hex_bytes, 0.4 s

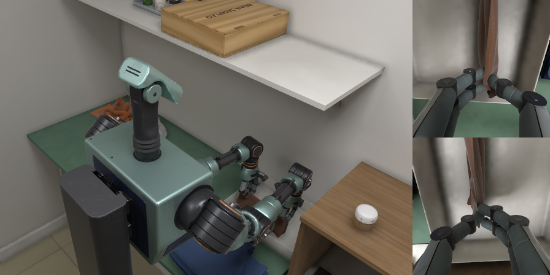R 358 1145 1089, -5 100 7, 71 -1 71, 0, tips 0 -5 146, 12 4 147, -12 6 147. L 226 1146 1221, 6 100 -3, -70 2 -71, 0, tips 0 18 144, 12 3 145, -12 3 145. Base. Camera 1243, 2 58 81, 100 -4 0

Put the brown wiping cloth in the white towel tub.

7F58A88CB6F580B7EBFFF8008008008008008008008008007F37558CE8F180580EFFF800800800800800800800800800800800800
